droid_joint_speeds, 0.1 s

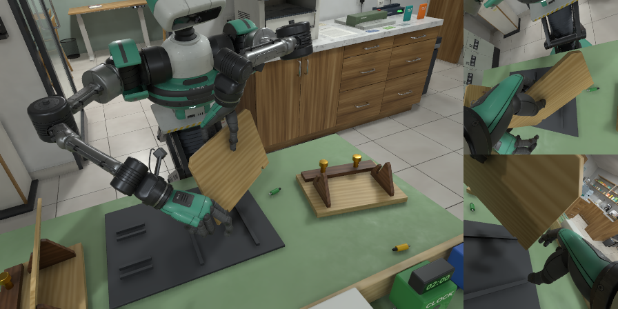R joints 96 51 -92 81 120 -45 -37, 617 -156 115, 1 21 -98, 58 80 17, 75, tips 15 2 125, 24 91 125, 6 92 126, -10 41 65, -22 40 58. L joints 116 9 -93 69 122 -95 -90, 496 -34 235, 28 15 -95, 83 45 32, 3, tips 16 -47 122, 21 -66 125, 4 -65 125, -13 -64 121, -27 -63 109. Torso joints 191. Base. Camera 1137 -276 665, -78 29 -55, 40 91 -8

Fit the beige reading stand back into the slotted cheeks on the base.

[0.15, 0.47, -0.19, 0.67, -0.55, 0.78, 0.72, 0.22, 0.000, 0.000, 0.000, 0.000, 0.000, 0.000, 0.000, 0.000, 0.000, 0.000, 0.000, 0.000, 0.009, -0.010, 0.008, 0.13, 0.35, -0.10, 0.18, 0.08, 0.18, 0.51, 1.00, 0.000, 0.000, 0.000, 0.000, 0.000, 0.000, 0.000, 0.000, 0.000, 0.000, 0.000, 0.000, 0.000, 0.000, 0.000, -0.005, 0.000, 0.000, 0.00]
